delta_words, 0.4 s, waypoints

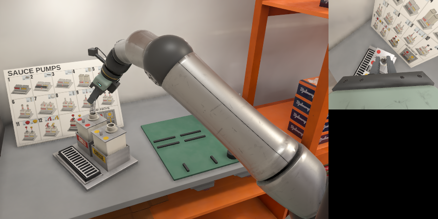R -252 444 889, -58 80 17, 28 0 96, 18. Camera 1458, 0 48 88, 100 1 0

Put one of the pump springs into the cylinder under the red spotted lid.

R left 3 down 10 away 1 tipnear 1 tipright 4 close 6
